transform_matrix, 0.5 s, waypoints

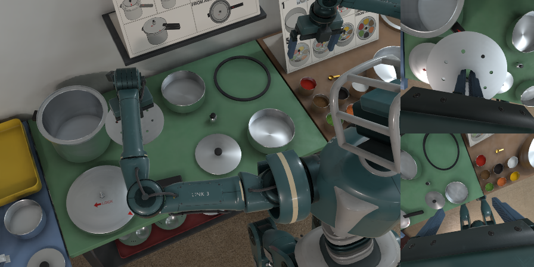R 416 6 365, 0 0 -100, 0 -100 0, 110. L 389 532 226, 7 3 -100, 24 -97 -1, 8. Base. Camera -331 509 1307, 50 -12 -86, -23 -97 0
right matrix: 1.000 0.000 0.000 0.416 0.000 -1.000 0.000 0.006 0.000 0.000 -1.000 0.365; gripper: 0.110
left matrix: 0.968 0.241 0.073 0.389 0.239 -0.970 0.031 0.532 0.078 -0.012 -0.997 0.226; gripper: 0.008
base: 0.000 0.000 0.000

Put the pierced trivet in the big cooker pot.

left gripper: 0.012
base: -0.003 0.013 -0.006
